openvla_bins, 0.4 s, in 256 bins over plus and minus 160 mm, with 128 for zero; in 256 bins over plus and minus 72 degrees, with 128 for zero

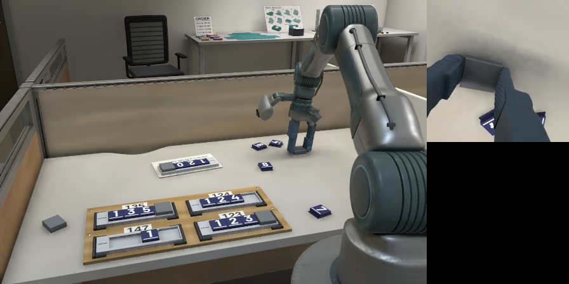R 265 21 1305, -12 94 33, -95 -2 -30, 43. Base. Camera 532, 0 -93 -38

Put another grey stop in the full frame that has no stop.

125 112 116 128 125 127 100 128 128 128
